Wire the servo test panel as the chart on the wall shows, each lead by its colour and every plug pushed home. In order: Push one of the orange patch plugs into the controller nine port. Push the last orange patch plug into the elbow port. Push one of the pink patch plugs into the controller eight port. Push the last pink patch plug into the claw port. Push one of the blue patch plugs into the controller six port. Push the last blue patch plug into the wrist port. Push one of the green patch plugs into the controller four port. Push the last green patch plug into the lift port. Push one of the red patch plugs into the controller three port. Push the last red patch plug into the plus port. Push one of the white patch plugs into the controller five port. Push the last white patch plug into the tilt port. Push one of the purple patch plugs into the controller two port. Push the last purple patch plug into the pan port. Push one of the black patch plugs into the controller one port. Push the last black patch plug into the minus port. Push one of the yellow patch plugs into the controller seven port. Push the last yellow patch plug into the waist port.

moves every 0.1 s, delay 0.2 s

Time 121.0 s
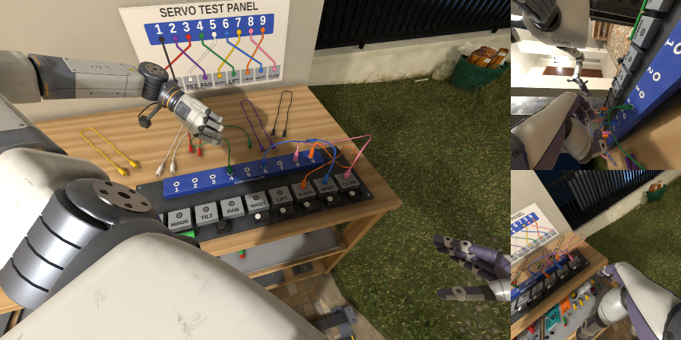C551 R587606281423553535549515586096t515488623i521606624m504606625r487607622l472604602e616585160 L474601362567572516457520588010t517471606i518435608m506456574r490460566l478461560e391539317 E540550

L497508526486485516500e507523513
L498507527486483516500e509521514
L499506527485482516500
L501504527485480516500
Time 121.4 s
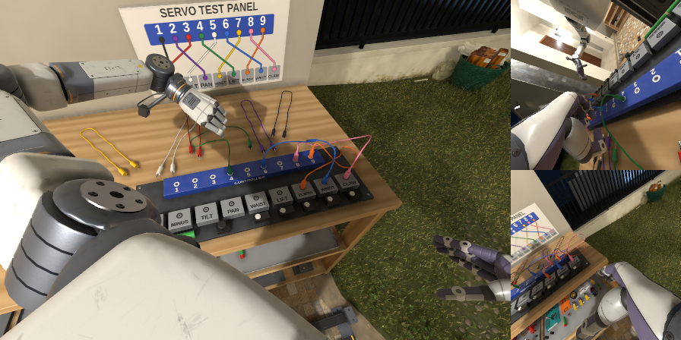C551 R587606281423553535549515586096t515488623i521606624m504606625r487607622l472604602e616585160 L472605373546588511435525572010t517471606i518435608m506456574r490460566l478461560e394549322 E540550

L502503527486479516500
L503502526486479515500
L505500525487478513500e515513515
L507498524488478512500e515509513
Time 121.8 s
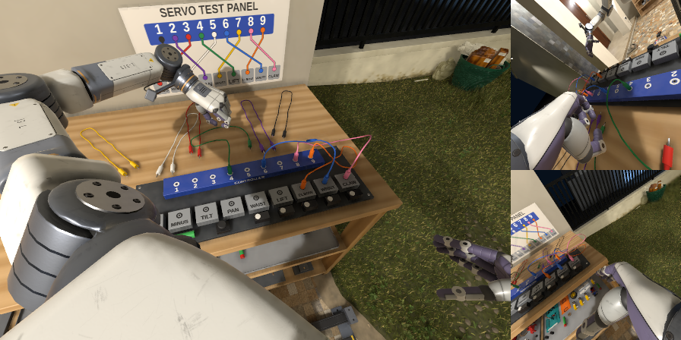C551 R587606281423553535549515586096t515488623i521606624m504606625r487607622l472604602e616585160 L471607385522598499411520540010t517471606i518435608m506456574r490460566l478461560e400557329 E540550

L507496522488479511500e516508513
L507497519489480510500
L507496518491481509500
L507496516492483507500
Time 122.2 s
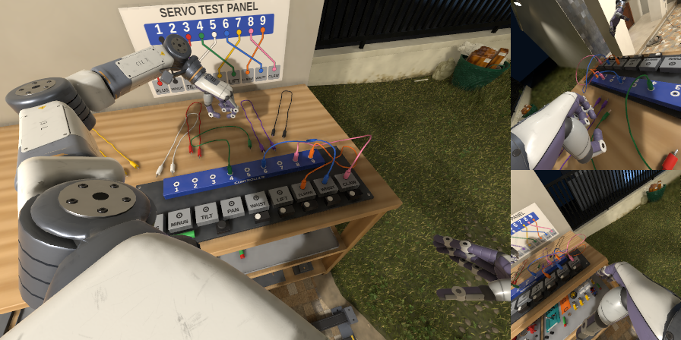C551 R587606281423553535549515586096t515488623i521606624m504606625r487607622l472604602e616585160 L473606393510599487401512512010t517471606i518435608m506456574r490460566l478461560e406561334 E540550

L507496514493486506500
L506496511494488505500
L505496509496490504500
L503497506497493502500
